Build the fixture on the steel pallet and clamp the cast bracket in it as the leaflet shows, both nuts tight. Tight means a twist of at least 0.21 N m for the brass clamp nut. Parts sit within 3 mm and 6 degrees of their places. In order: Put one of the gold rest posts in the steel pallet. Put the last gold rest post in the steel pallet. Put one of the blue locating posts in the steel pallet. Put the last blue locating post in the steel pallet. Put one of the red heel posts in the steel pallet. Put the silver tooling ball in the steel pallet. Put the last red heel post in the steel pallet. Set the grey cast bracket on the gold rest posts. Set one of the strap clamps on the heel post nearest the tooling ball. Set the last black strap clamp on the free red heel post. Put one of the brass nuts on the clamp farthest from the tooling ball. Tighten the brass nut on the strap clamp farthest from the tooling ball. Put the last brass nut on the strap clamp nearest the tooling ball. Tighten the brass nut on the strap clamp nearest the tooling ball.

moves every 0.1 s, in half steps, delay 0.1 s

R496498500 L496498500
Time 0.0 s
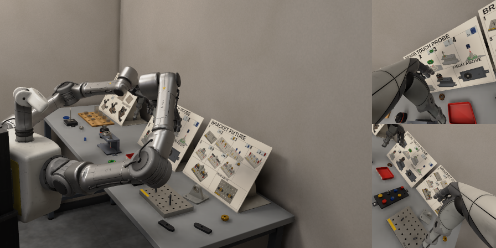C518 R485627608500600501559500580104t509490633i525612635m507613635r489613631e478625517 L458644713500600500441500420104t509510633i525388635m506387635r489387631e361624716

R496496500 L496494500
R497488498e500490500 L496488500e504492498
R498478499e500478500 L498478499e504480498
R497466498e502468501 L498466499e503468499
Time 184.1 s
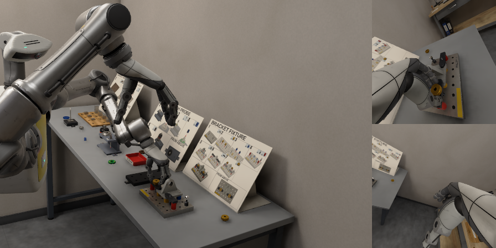C518 R477571467500600501597500522104t509490633i525612635m507613635r489613631e413569402 L480687622500600500412500547032t515473634i525425635m506425635r489456571e401603694

L496498500
hold
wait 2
L498498499t500497500i500501500m500503500
L498498499501502498500t501495500i500503500m500505500
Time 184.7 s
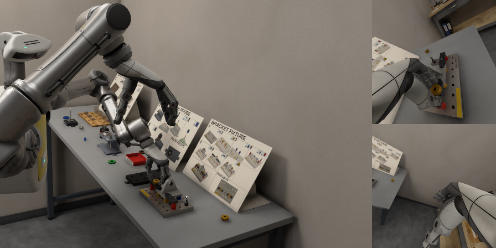C518 R477571467500600501597500522104t509490633i525612635m507613635r489613631e413569402 L480687622500600499412500547032t515473634i525425635m506425635r489456571e401603694

Lt501495500m500505500
L497498501500504500500t500501500i500504500m500505500
L497498501500512500500t500501500m501500500
L497498501500522500500i500501501
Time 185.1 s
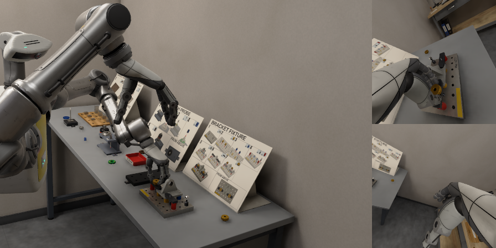C518 R477571467500600501598500522104t509490633i525612635m507613635r489613631e413569402 L480687622500600500413500549026t515471634i526429635m506429636r489456571e401603694

L497498501500530500500t501493499i500501500m500503499r500500499e520460489
L497500501500534500500t501488498i499503499m499506498r500500497
L497498501500536500500t501485496i499505498m499508497
L498498499500536500500t501486496i499506498m500508497r500500497
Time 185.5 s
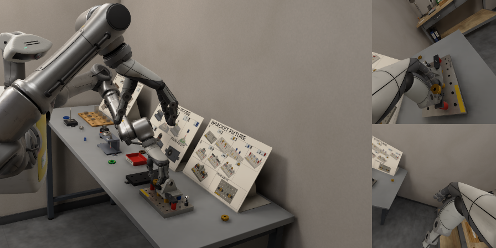C518 R477571467500600501598500522104t509490633i525612635m507613635r489613631e413569402 L480687622500600500426500567023t515468634i525429635m506430635r489456569e404596692

L499498497500536500500t501487496r500500497
L499498497501536503500t500488496r500500497e571406442
L502498504502530501500t500487497i500505499r500500497
L499498502503526499500t500487497r500499497e544456461
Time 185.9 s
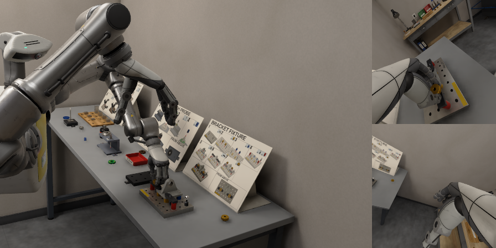C518 R477570468500600501598500522104t509490633i525612635m507613635r489613631e413569402 L480687622500600499445501583022t516468634i525430635m506430635r489456566e413581686

L497498498502526501500t500487497r500499497e512508495
L497498498501526503500t500487496r500499497
L496498500499526502500t500486496m500506498
L497498498500524500500t500486496r500499498
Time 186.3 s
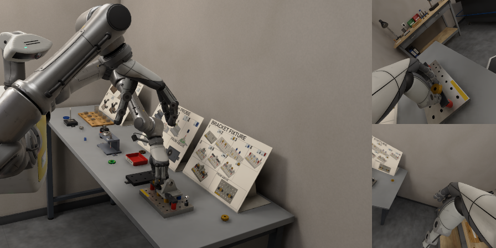C518 R477571467500600501597500522104t509490633i525612635m507613635r489613631e413569402 L481687622500600500460500592022t515468634i526429635m507431635r489455562e417579683

L495498497500524500500t500487496
L495498497502524501500t500487496r500499499
L493498496501526503500t500487496m500505498
L494498499499542502500t500487496i499507498
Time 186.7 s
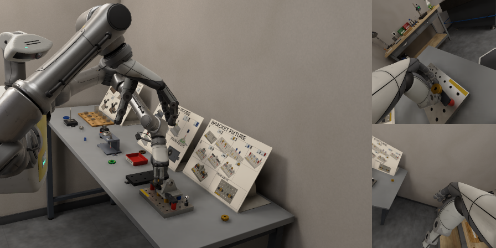C518 R477571467500600501598500522104t509490633i525612635m507613635r489613631e413569402 L481687622501600500476500597022t515468634i526429635m506432635r489454560e416586685

L494498499500574500500t500487496
L494498499500600500500t500487496
L497498498499610502500t499488497e576546449
L497500498501612503500t499487497i499505499
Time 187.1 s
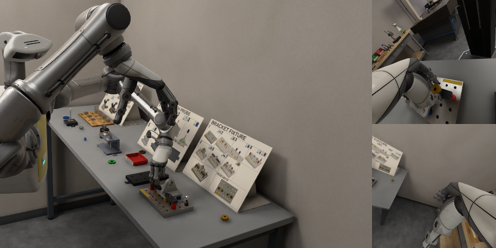C518 R477571468500600501598500522104t509490633i525612635m507613635r489613631e413569402 L481687622501600499540500592022t515468634i526430635m506431635r489454560e425597680

L497498498503614502500t499487497e576522433
L495498501503606502500t499486496
L496498500503588502500t499486496e556506442
L496500500503562502500t499486496
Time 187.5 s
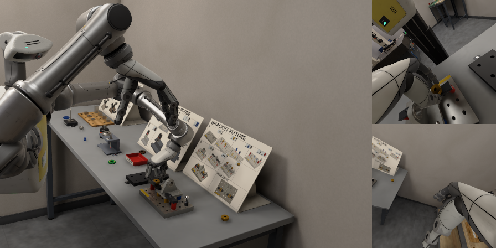C518 R477571467500600501597500522104t509490633i525612635m507613635r489613631e413569402 L481687622500600498588500548022t515469634i525430635m506432635r489454560e435600672

L495500504502532501500t499486496m501504499
Lt499486496
L495500504503502499500t499486496
Lt499486496
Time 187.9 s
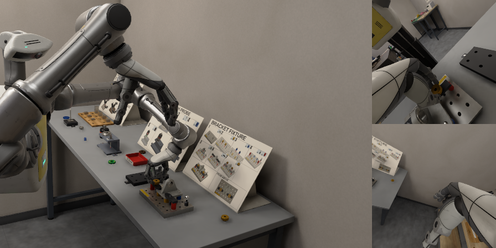C518 R477571467500600501597500522104t509490633i525612635m507613635r489613631e413569402 L481687622500600499596500529022t515469634i525430635m507432635r489454560e440601667

Lt499486496m500504498
L497498501500500500500t499486496
Lt499486496
Lt498486496
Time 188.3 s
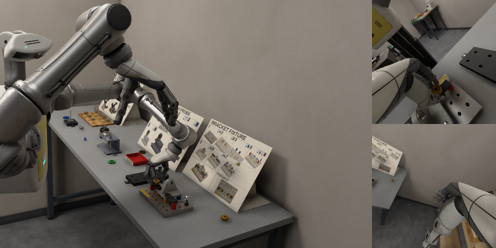C518 R477571467500600501598500522104t509490633i525612635m507613635r489613631e413569402 L481687622500600499596500529022t515469634i526429635m507432635r489454560e440601667

Lt498486496
Lt498486496
Lt498486496
Lt498486496
Lt498486496
Lt498489497i499504499m500503499
L496498502500496500500t499496499i500501499m500501499
L494500503500492500500t500501500i500499500m500499500
L494500503500484500500
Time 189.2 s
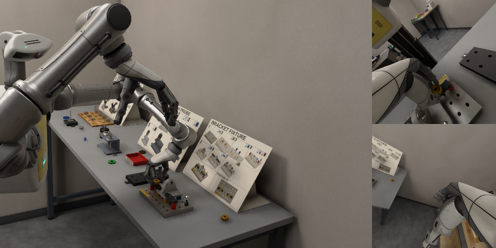C518 R477571467500600501597500522104t509490633i525612635m507613635r489613631e413569402 L481687622500600499595500530023t515469634i525429635m506431635r489454560e440601667

L495500504500474500500i500499500m500499500
L496500502500456500500t500500499i500499500m500499500
L496498502500444500500t500502500i500497500m500497500e478498526
L496498502500446500500
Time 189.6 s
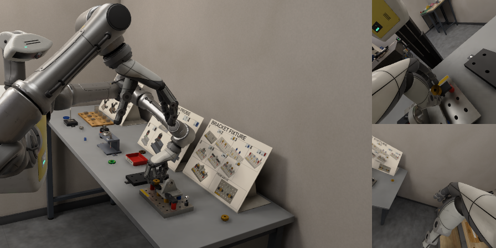C518 R477571467500600501597500522104t509490633i525612635m507613635r489613631e413569402 L480687622500600500588500548027t515472634i526428635m507430635r489454560e437601670

L498498503500456500500t500501500
L499498502498474499500m500498500r500501503
Lr500502506
Lr500503507
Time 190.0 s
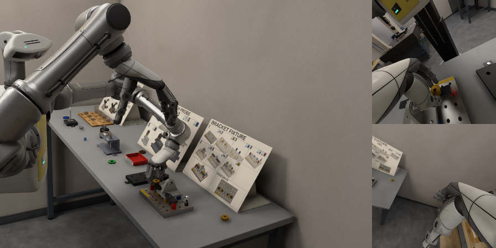C518 R477571467500600501597500522104t509490633i525612635m507613635r489613631e413569402 L480687622500600500569500572031t515474634i526425635m507427635r489454561e432600675

Lm500499500r500502507
Lt500498500i500501500m500501500r500501506
Lt501495500i500504500m500504500
hold
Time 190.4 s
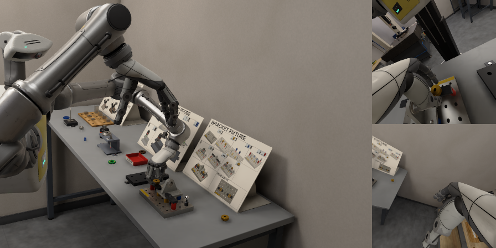C518 R477571467500600501598500522104t509490633i525612635m507613635r489613631e413569402 L480687622500600499569501573032t515473634i526426635m507426635r489457570e432600675

Lt501496500i500504500m500504500
Lt500501500i500504500m500504500
Li500505500m500499500
Lt500498500i500501500m501500500
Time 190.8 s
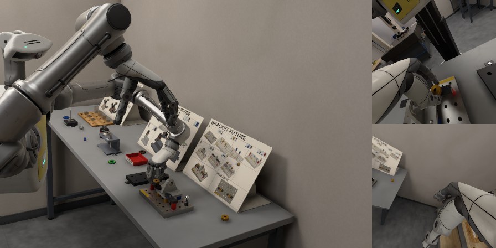C518 R477571467500600501597500522104t509490633i525612635m507613635r489613631e413569402 L480687622500600499569501573025t515472634i526432636m507430635r489457572e432600675

Lt502485497i499504499m500505498r500499498
Lt503475493i498509497m499511496r500500497
Lt502479494i499508497m499509497r500500497
Lt502478492i499510496m500510496r500500497
L496498500501506498500t502478493r500500497
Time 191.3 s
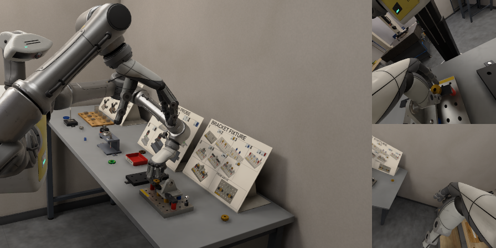C518 R477571467500600501598500522104t509490633i525612635m507613635r489613631e413569402 L480687622500600499569501573021t515469634i526432635m506431635r489457569e432600675

L496498500503516499500t502478493i498510497r500500497
L495498501502532501500t502476492m499511496r500500497e523498476
L496498502500544500500t502473490i498512496m499512495r500499497
L497498501500550500500t503470488i498514495m500513494r500499497
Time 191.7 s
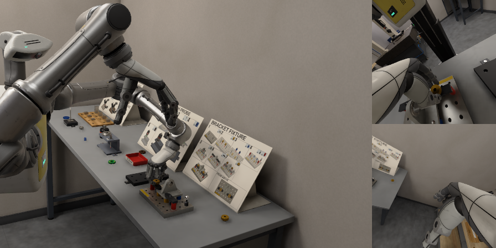C518 R477571467500600501598500522104t509490633i525612635m507613635r489613631e413569402 L480687622500600500577500564021t515469634i525432635m506431635r489457565e434600673

L496498500500552500500t503469488i498515495m500514494r500499497
L496498500500554500500t503469488
L496498500500550500500t503469488r500499498e526502471
L496498500502536501500t503469488r500498499
